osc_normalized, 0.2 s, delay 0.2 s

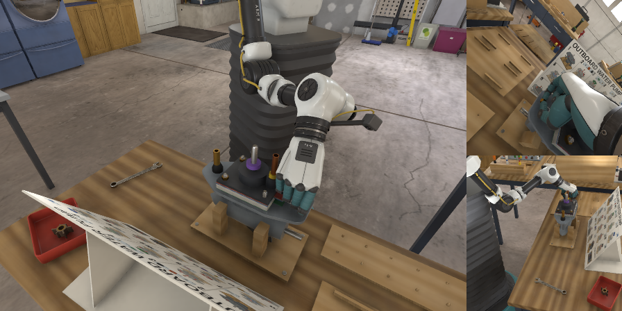R 543 -351 170, 7 -8 -99, 67 -74 11, 0, tips 18 36 106, 19 53 108, 7 45 64, -10 43 57, -22 41 52. Base. Camera 781 -631 562, -70 38 -61, 47 88 1

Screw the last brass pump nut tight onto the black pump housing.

[0.000, 0.000, 0.000, 0.000, 0.000, 0.000, 0.84, -0.001, -0.040, 0.009, -0.007, 0.049, -0.002, 0.000, 0.000, 0.006, 0.001, -0.001, 0.007, -0.001, 0.000, 0.006, 0.000, 0.000, 0.000]
